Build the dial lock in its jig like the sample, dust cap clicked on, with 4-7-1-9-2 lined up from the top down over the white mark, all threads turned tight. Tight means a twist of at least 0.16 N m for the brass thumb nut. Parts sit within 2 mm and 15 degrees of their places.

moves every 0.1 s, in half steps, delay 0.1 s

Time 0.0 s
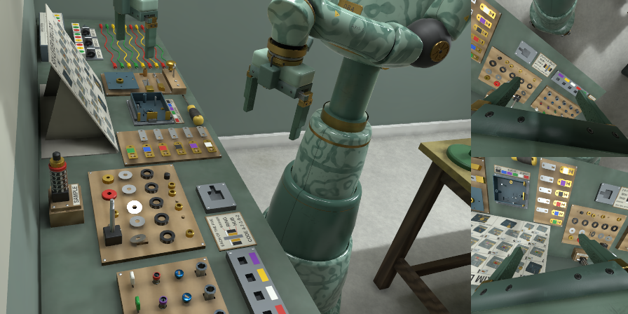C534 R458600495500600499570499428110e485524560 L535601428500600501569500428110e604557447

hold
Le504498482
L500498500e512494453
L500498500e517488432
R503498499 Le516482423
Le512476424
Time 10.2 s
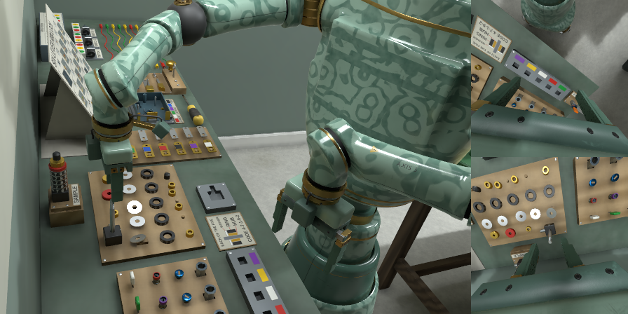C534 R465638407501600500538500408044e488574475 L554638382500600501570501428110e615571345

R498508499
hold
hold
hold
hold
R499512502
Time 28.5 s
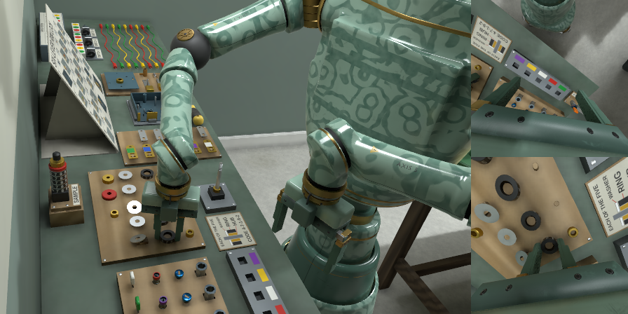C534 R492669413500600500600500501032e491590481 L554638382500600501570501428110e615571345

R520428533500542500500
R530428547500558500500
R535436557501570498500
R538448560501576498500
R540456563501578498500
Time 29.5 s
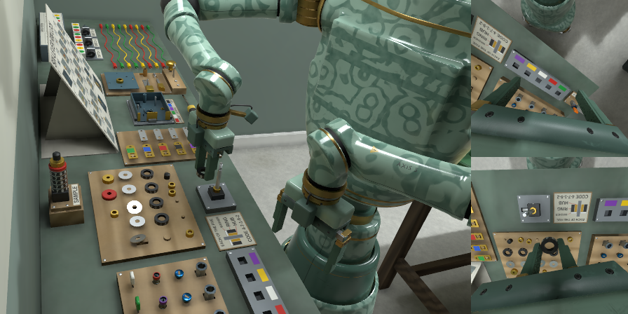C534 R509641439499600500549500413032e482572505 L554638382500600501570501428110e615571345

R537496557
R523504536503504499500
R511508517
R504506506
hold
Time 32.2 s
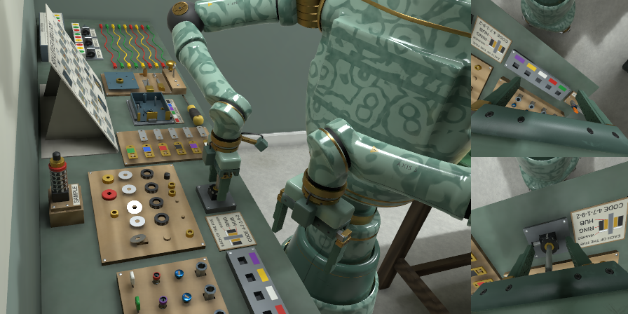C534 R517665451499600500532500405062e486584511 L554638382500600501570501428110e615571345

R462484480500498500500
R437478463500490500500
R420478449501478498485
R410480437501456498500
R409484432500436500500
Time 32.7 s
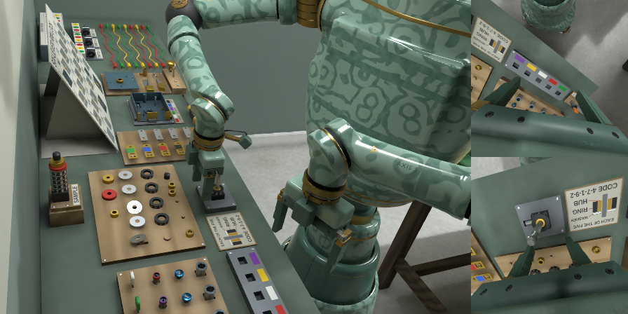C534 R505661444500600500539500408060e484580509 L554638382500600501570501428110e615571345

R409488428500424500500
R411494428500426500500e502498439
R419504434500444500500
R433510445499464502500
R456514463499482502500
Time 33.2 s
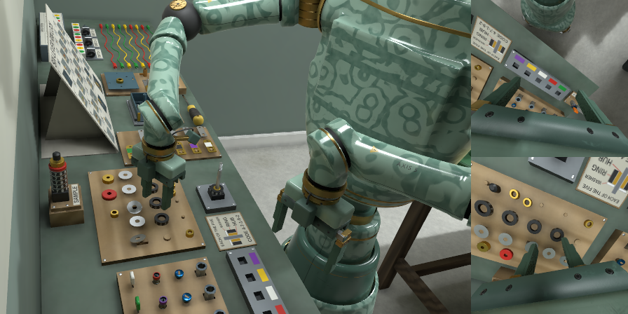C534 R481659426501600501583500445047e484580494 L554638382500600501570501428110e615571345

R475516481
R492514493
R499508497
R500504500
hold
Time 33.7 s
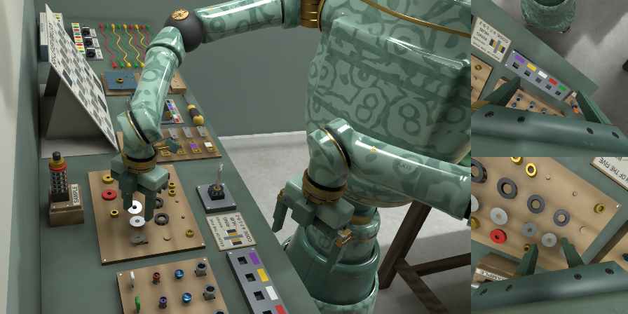C534 R475662421500600500587500451047e486583488 L554638382500600501570501428110e615571345

hold
hold
R500514500
R498528499
R499532502
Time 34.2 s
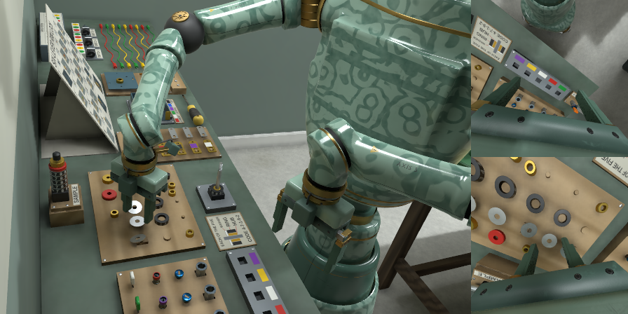C534 R475665421500600500587500451047e487583488 L554638382500600501570501428110e615571345

R500522500
R500510500
hold
hold
R502500501500500500460
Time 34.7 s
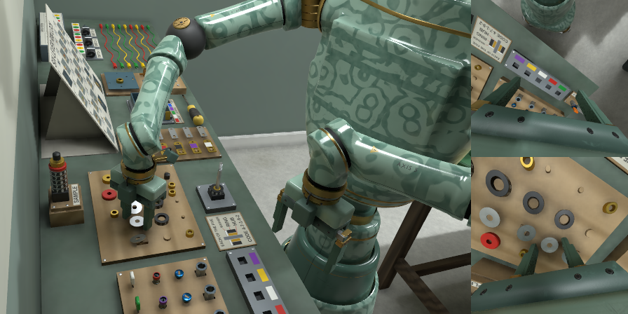C534 R474669421500600500587500451047e488586486 L554638382500600501570501428110e615571345

R502500501500500500460
R502500501500500500468
hold
hold
hold
R501482503
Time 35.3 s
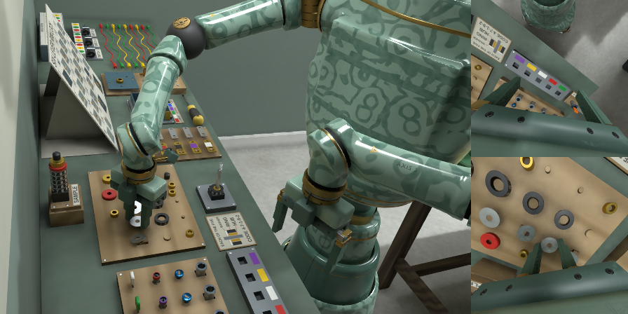C534 R475669421500600500587500451031e488586486 L554638382500600501570501428110e615571345

R505462504498502499500
R517442512498510499500
R532434524500518500500
R551432537502530501500
R564436546500540500500
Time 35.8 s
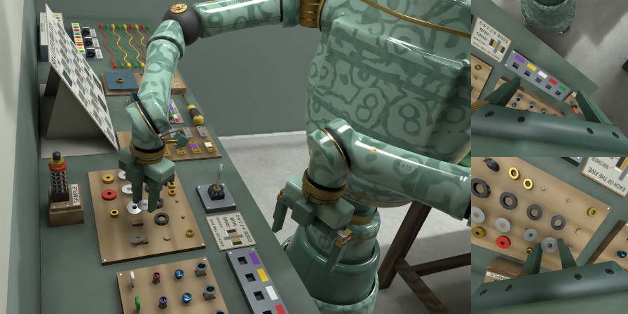C534 R479657424499600499583500444031e485580492 L554638382500600501570501428110e615571345

R573444553501546498500
R578452557501548498500
R581460560501550498500
R583466561501548498500e497470539
R583472561503540499500
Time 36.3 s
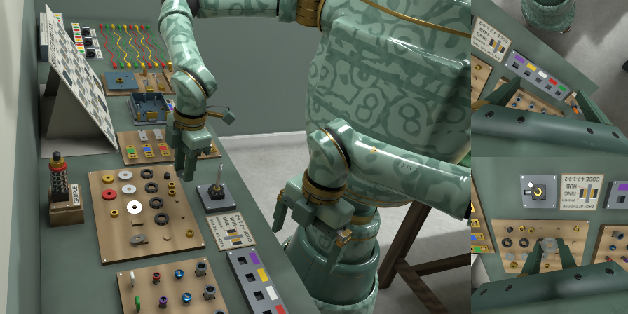C534 R498644438499600499552500415031e482571506 L554638382500600501570501428110e615571345

R581478560503532499500
R569490552501518498500
R553498537
R532506524
R517508512
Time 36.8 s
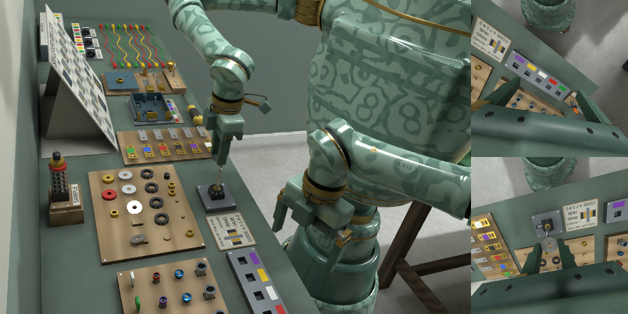C534 R516641451500600499536500407031e482568513 L554638382500600501570501428110e615571345

R507506505
hold
hold
R500512500
R500526500
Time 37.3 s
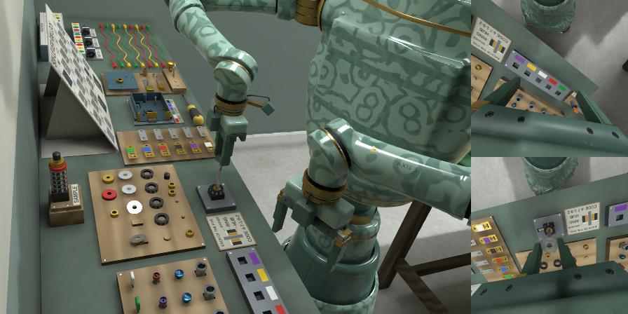C534 R517642452500600500536500407031e482569513 L554638382500600501570501428110e615571345

R500540500
R502550501
R501564503
R501572503
R500558500499500502500
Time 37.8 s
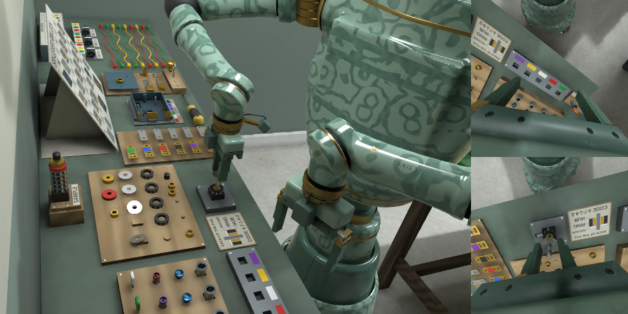C534 R517655452500600500536500407031e483575512 L554638382500600501570501428110e615571345

R500536500
R500516500
R500504500500500500531
R500500500
hold
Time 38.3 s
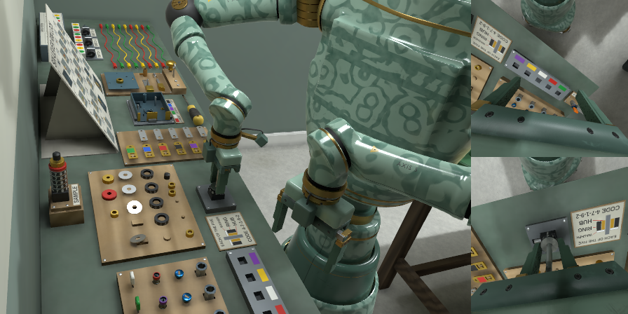C534 R517662451500600500536500407049e484581511 L554638382500600501570501428110e615571345

hold
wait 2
R480490495
R459482490500498500500
R437478486500482500500
R428480488500462500469
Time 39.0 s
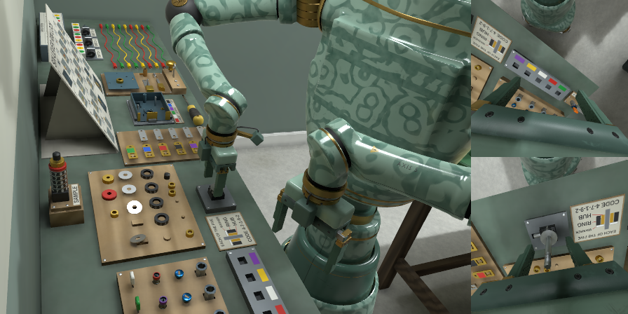C534 R513661450500600500536500407062e484579511 L554638382500600501570501428110e615571345

R431486493500440500500
R442494497501426498500
R448504499500426500500
R451514500500436500500
R465520503500462500500
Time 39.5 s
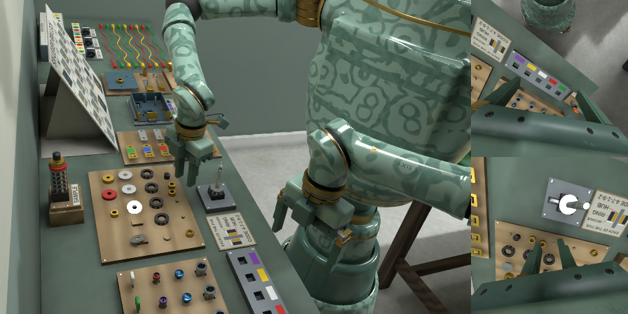C534 R496658449500600500578500437031e484575515 L554638382500600501570501428110e615571345

R482520502500486500500
R493516502
R498508499
hold
hold
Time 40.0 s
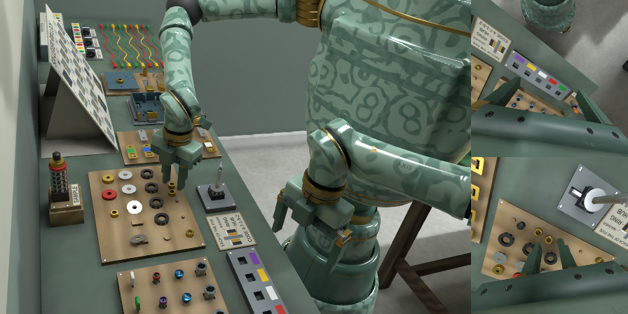C534 R491663449500600500587500451031e484577514 L554638382500600501570501428110e615571345

hold
R499514502
R496530501
R496532501
R498522499
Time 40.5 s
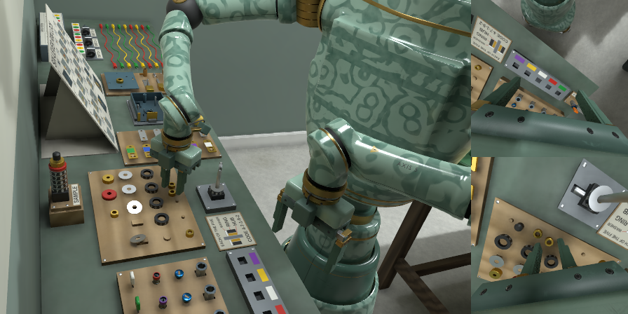C534 R490667449500600500587500451031e484579514 L554638382500600501570501428110e615571345

R502512501
hold
hold
R499500502500500500469
hold
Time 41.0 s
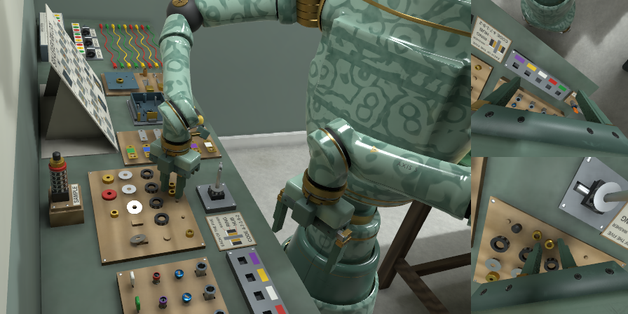C534 R490669449500600500587500451029e485580513 L554638382500600501570501428110e615571345

R500500500
hold
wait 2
R502482501
R504460499500506500500
R515432501500524500500e492462512
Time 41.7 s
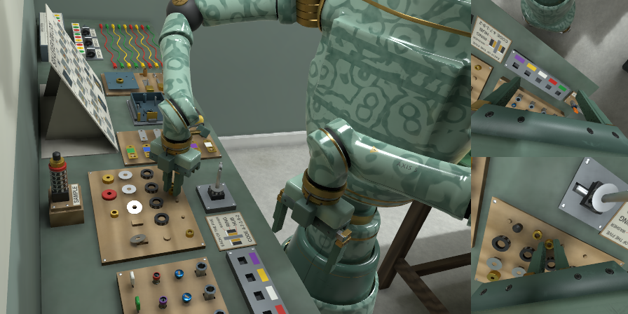C534 R490667449500600500587500451017e485580513 L554638382500600501570501428110e615571345

R530416504500542500500
R549412506500558500500
R563416507500566500500
R576426507502566501500
R582440508503558499500
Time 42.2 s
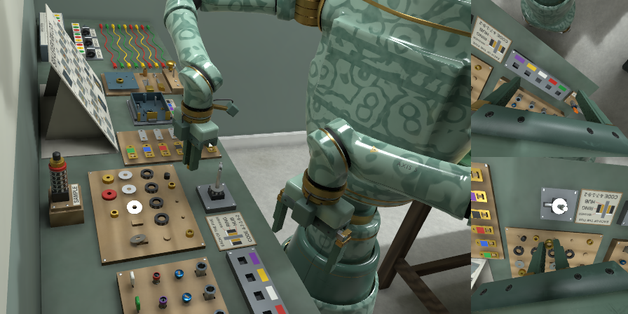C534 R501646450499600499557500418017e483570517 L554638382500600501570501428110e615571345

R576462507501538498500
R561480507500520500500
R539498505
R520508503
hold
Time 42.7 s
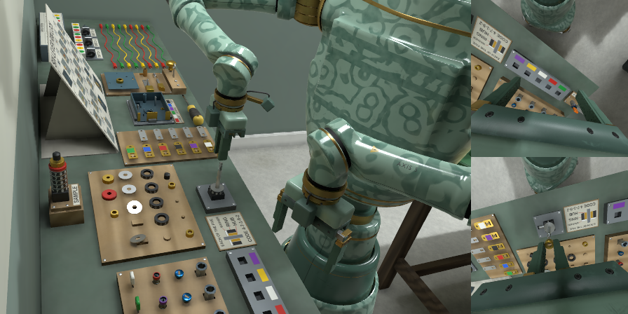C534 R516639451499600500536500407017e482567513 L554638382500600501570501428110e615571345

hold
hold
R500512500
R499526502
R499540502
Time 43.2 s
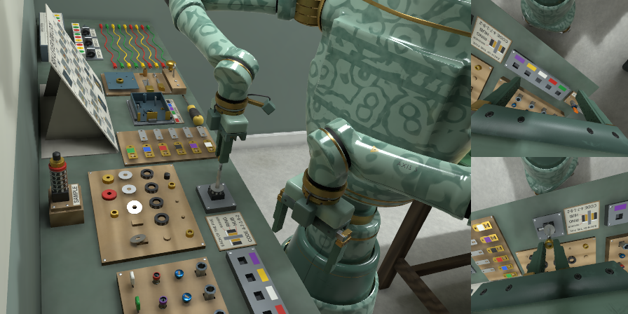C534 R517642451500600500536500407017e482568512 L554638382500600501570501428110e615571345

R500552500
R502566501
R500574500
R499560502
R499536502
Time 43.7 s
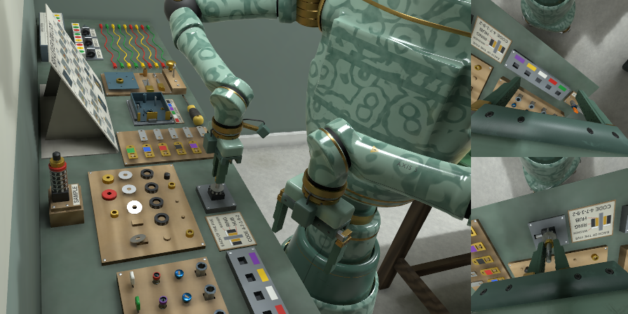C534 R517658451500600501536501407017e483576511 L554638382500600501570501428110e615571345

R502516501
R500504500500500500540
R502500501500500500540
R500498500500500500528
hold
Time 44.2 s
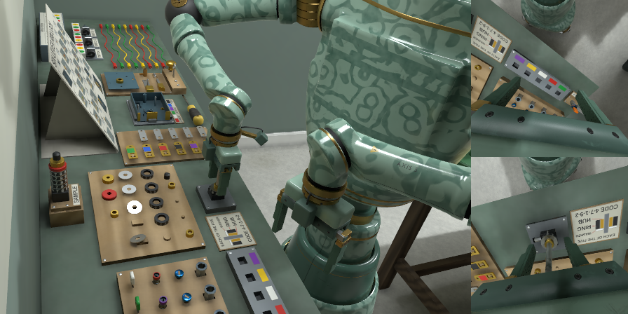C534 R517661451500600500536500407060e484579510 L554638382500600501570501428110e615571345

hold
hold
R484492497
R463486491500498500500
R434482490500488500500
R413484493500474500485
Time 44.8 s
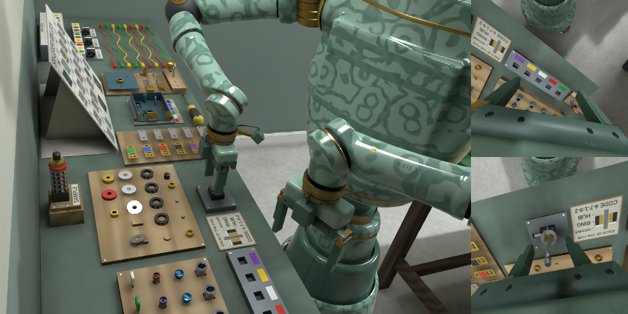C534 R513660451500600500536500407062e484578511 L554638382500600501570501428110e615571345

R411490499501452498500
R417496501501432498500
R422502505500424500500
R426506506499424502500
R429514509500438500500
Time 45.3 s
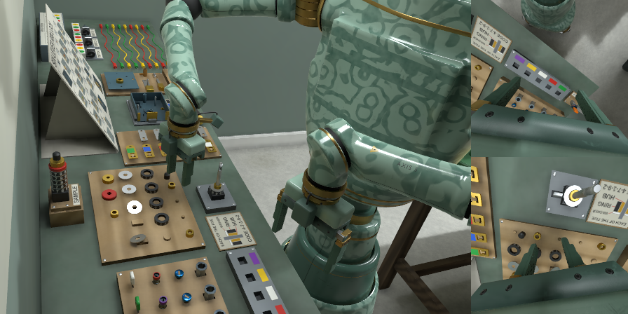C534 R491658450500600500574500432047e484574516 L554638382500600501570501428110e615571345

R436520507500456500500
R456522506500478500500
R478520503499492502500e498502493
R494512500
R500506500
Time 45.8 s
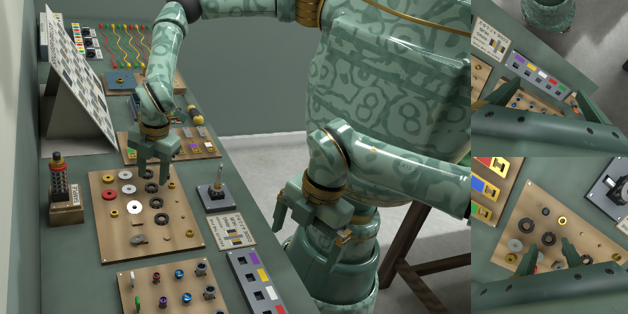C534 R477663451501600500592499461047e484576516 L554638382500600501570501428110e615571345

hold
hold
hold
R500514500
R502530501
